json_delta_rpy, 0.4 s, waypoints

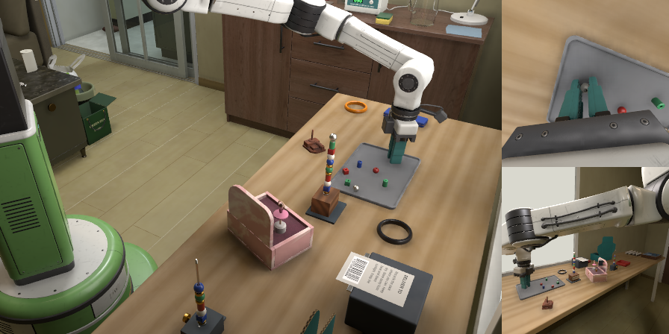R 832 -327 778, 0 0 -100, -44 -90 0, 15. Base. Camera 60 -1052 1413, 36 75 -56, 90 -43 0

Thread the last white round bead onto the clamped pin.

{"arm": {"position": {"x": -1.9, "y": -0.7, "z": 20.6}, "rotation": {"roll": 0.1, "pitch": 0.0, "yaw": 0.1}, "grip": 0.11}, "base": {"forward": 0.0, "left": -0.2, "turn_left": 0.0}}
